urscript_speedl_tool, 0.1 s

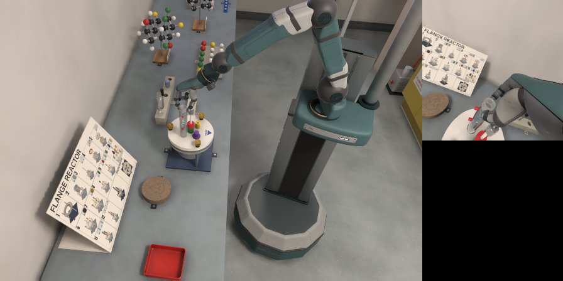R -59 870 944, -11 96 -26, -96 -3 29, 12, tips 16 28 124, 15 64 125, 7 45 63. Base. Camera 1173, 4 74 67, 100 -5 0

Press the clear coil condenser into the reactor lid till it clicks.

speedl(in_tool([0.002, -0.004, -0.007, -0.02, 0.01, 0.00]), a=5)
rq_move(255)
set_thumb([0.000, 0.000, 0.000])
set_index([-0.004, 0.012, 0.006])
set_middle([0.000, 0.000, 0.000])
set_base([0.000, 0.000, 0.00])
